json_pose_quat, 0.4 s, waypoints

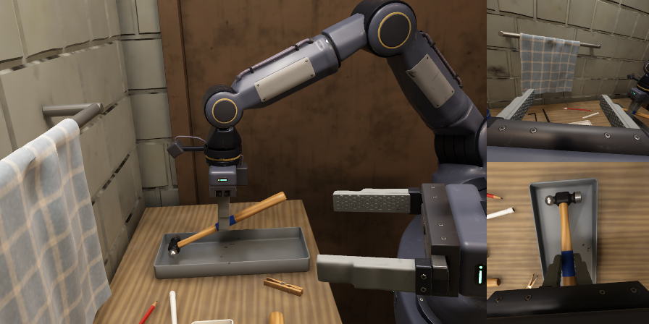R 491 111 84, 5 2 -100, 42 -91 0, 20. L 211 424 270, 99 10 -7, 10 -99 4, 110. Camera 143 786 468, 38 -86 -33, -92 -39 -5
{"right": {"position": [0.491, 0.111, 0.084], "rotation": [0.005, -0.977, -0.213, -0.026], "gripper": 0.020}, "left": {"position": [0.211, 0.424, 0.270], "rotation": [0.019, -0.730, -0.050, -0.681], "gripper": 0.110}}

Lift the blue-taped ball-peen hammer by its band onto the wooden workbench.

{"right": {"position": [0.503, 0.117, 0.118], "rotation": [-0.011, -0.976, -0.213, 0.046], "gripper": 0.000}, "left": {"rotation": [0.019, -0.730, -0.049, -0.681]}}
